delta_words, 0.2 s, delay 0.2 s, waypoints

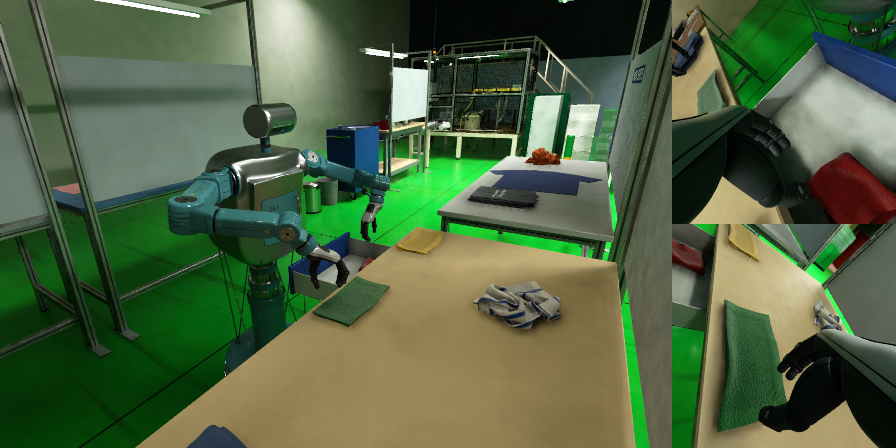R -40 527 946, 0 100 0, 96 0 27, 49, tips 15 15 124, 21 79 125, 4 79 125. L 132 577 1457, 14 98 17, 55 -22 80, 49, tips 15 -15 124, 21 -79 125, 4 -79 125. Base. Camera 1435, -1 34 94, 100 3 0

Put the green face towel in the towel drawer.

R right 22 down 9 away 19 ccw 15 open 1t500500500i500500500m500500500 L right 64 up 32 away 26 tipnear 7 cw 1t500500500i500500500m500500500 B500500500
